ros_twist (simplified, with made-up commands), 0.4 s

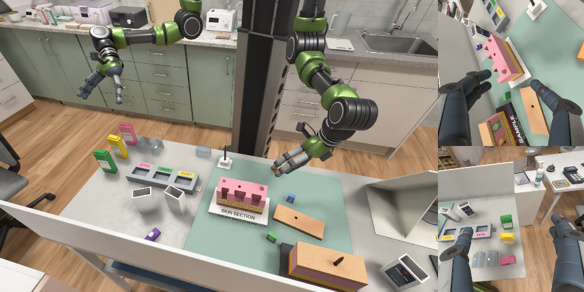R 580 -288 257, 77 28 -58, 34 -94 0, 126, tips 0 -75 146, 12 74 147, -12 74 147. L 438 360 167, 47 -48 -74, -74 23 -63, 66, tips 0 42 146, 12 -41 147, -12 -41 147. Base. Camera 877 432 660, -58 -41 -70, -58 82 0

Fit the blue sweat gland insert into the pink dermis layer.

right_twist: {linear: {x: 0.000, y: 0.000, z: 0.000}, angular: {x: 0.00, y: 0.00, z: 0.00}}
right_gripper: {position: 0.126}
right_thumb: {thumb_x: 0.000, thumb_y: 0.000, thumb_z: 0.000}
right_index: {index_x: 0.000, index_y: 0.000, index_z: 0.000}
right_middle: {middle_x: 0.000, middle_y: 0.000, middle_z: 0.000}
left_twist: {linear: {x: -0.051, y: 0.058, z: -0.081}, angular: {x: -1.02, y: 0.01, z: 1.68}}
left_gripper: {position: 0.066}
left_thumb: {thumb_x: 0.000, thumb_y: 0.000, thumb_z: 0.000}
left_index: {index_x: 0.000, index_y: 0.000, index_z: 0.000}
left_middle: {middle_x: 0.000, middle_y: 0.000, middle_z: 0.000}
cmd_vel: {linear: {x: 0.000, y: 0.000}, angular: {z: 0.000}}
